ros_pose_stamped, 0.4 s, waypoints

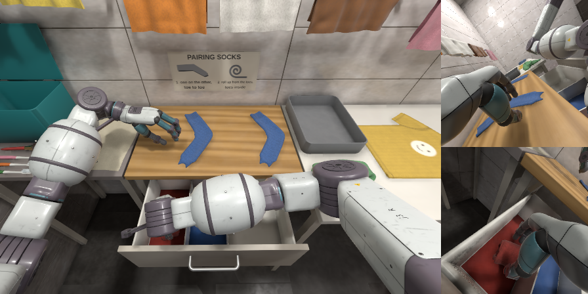R 486 189 686, -14 -3 -99, 96 26 -15, 73, tips 21 11 153, 30 104 155, 6 105 154. L 708 187 902, 0 -50 -86, 0 86 -50, 36, tips 21 -30 154, 30 -86 155, 6 -86 155. Base. Head 0 48. Camera 208 0 1409, 67 0 -74, 0 -100 0
right_pose: {position: {x: 0.4859, y: 0.1893, z: 0.6860}, orientation: {x: -0.607, y: -0.791, z: 0.056, w: 0.048}}
right_gripper: {position: 0.0727}
right_thumb: {thumb_x: 0.0213, thumb_y: 0.0113, thumb_z: 0.1533}
right_index: {index_x: 0.0299, index_y: 0.1041, index_z: 0.1547}
right_middle: {middle_x: 0.0059, middle_y: 0.1045, middle_z: 0.1544}
left_pose: {position: {x: 0.7076, y: 0.1867, z: 0.9015}, orientation: {x: 0.001, y: 0.966, z: -0.260, w: 0.002}}
left_gripper: {position: 0.0363}
left_thumb: {thumb_x: 0.0211, thumb_y: -0.0295, thumb_z: 0.1535}
left_index: {index_x: 0.0299, index_y: -0.0862, index_z: 0.1548}
left_middle: {middle_x: 0.0058, middle_y: -0.0863, middle_z: 0.1546}
base: {forward: 0.0000, left: 0.0000, turn_left: 0.000}
head: {pan: 0.000, tilt: 0.837}

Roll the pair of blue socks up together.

right_pose: {position: {x: 0.4861, y: 0.1890, z: 0.7093}, orientation: {x: -0.607, y: -0.791, z: 0.057, w: 0.047}}
right_gripper: {position: 0.0723}
right_thumb: {thumb_x: 0.0214, thumb_y: 0.0114, thumb_z: 0.1534}
right_index: {index_x: 0.0298, index_y: 0.1038, index_z: 0.1547}
right_middle: {middle_x: 0.0060, middle_y: 0.1046, middle_z: 0.1544}
left_pose: {position: {x: 0.7091, y: 0.1863, z: 0.9015}, orientation: {x: -0.001, y: 0.966, z: -0.258, w: 0.002}}
left_gripper: {position: 0.0365}
left_thumb: {thumb_x: 0.0210, thumb_y: -0.0281, thumb_z: 0.1535}
left_index: {index_x: 0.0300, index_y: -0.0876, index_z: 0.1548}
left_middle: {middle_x: 0.0058, middle_y: -0.0878, middle_z: 0.1547}
base: {forward: -0.0001, left: 0.0000, turn_left: 0.000}
head: {pan: 0.000, tilt: 0.835}
